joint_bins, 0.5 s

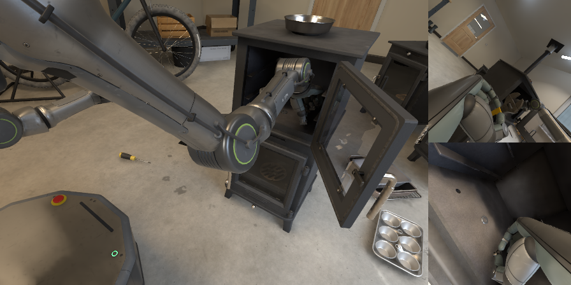R joints 34 22 69 8 -58 -16, 813 -439 515, 15 -38 -91, 97 23 7, 4, tips 21 39 129, 22 69 131, 7 52 82, -12 49 74, -26 49 66. L joints 6 -6 91 87 -51 -5, 581 -13 599, 0 -100 0, -98 0 -18, 4, tips 21 -38 129, 22 -67 130, 8 -53 74, -12 -52 66, -26 -50 60. Torso joints 462. Camera 55 -580 921, 66 46 -59, 59 -81 3

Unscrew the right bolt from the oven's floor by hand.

128 128 128 128 128 128 0 124 130 128 131 127 128 128 128 128 128 128 128 128 128 128 128 128 128 128 128 128 0 128 128 128 128 128 128 128 128 128 128 128 128 128 128 128 128
